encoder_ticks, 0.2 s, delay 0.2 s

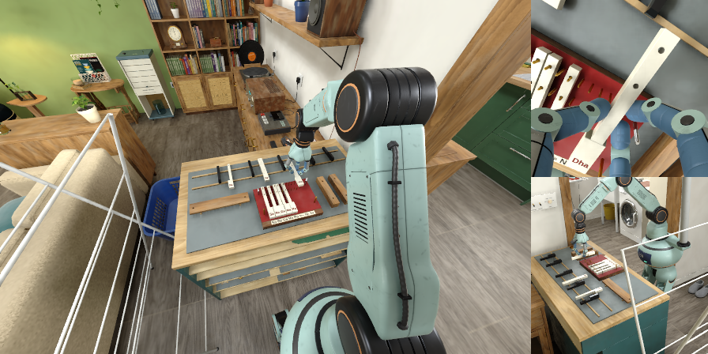R joints 9 34 91 3 50 78, 538 -77 111, 0 3 -100, 2 -100 -3, 14, tips 0 -18 147, 12 8 146, -10 7 146. Torso joints 317. Base. Head -14 49. Camera 44 191 687, 64 -16 -75, -25 -97 0
2149,2437,3089,2082,2618,2937,14,0,-18,147,12,8,146,-10,7,146,317,0,0,2048,1885,2603

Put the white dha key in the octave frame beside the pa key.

2135,2352,3293,2104,2508,2932,0,0,-12,144,12,5,145,-9,2,145,317,0,0,2048,1885,2603
